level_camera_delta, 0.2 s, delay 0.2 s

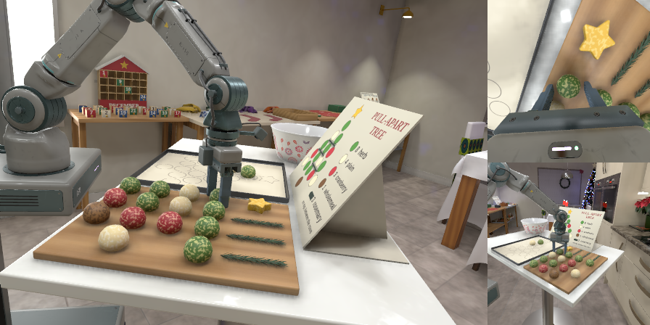R -31 272 647, 0 100 0, 46 0 -89, 60. Base. Camera 303, 3 28 96, 99 -10 0

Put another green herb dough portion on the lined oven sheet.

R500500501500500500480
